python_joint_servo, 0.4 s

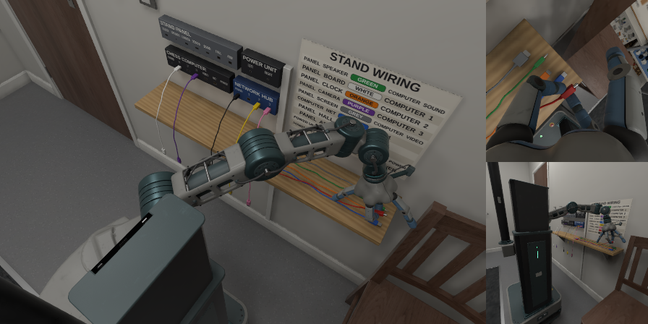R joints 114 15 60 40 33 62 107, -457 -534 844, -34 -1 -94, -3 100 0, 6, tips 0 -16 154, 97 0 156, 0 9 152, -125 0 137. Torso joints 492. Base. Camera -399 66 1693, 35 -50 -80, -82 -58 0
arm.servo_j([1.989, 0.264, 1.049, 0.702, 0.581, 1.085, 1.870])
arm.gripper.move(0.006)
arm.move_thumb(0.000, -0.016, 0.154)
arm.move_index(0.097, 0.000, 0.156)
arm.move_middle(0.000, 0.009, 0.152)
arm.move_ring(-0.125, 0.000, 0.137)
torso.move(0.492)
base.move(0.000, 0.000, 0.000)

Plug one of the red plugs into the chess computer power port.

arm.servo_j([2.023, 0.303, 1.130, 0.591, 0.337, 1.197, 2.064])
arm.gripper.move(0.000)
arm.move_thumb(0.000, -0.001, 0.146)
arm.move_middle(0.000, -0.013, 0.136)
arm.move_ring(-0.126, 0.000, 0.136)
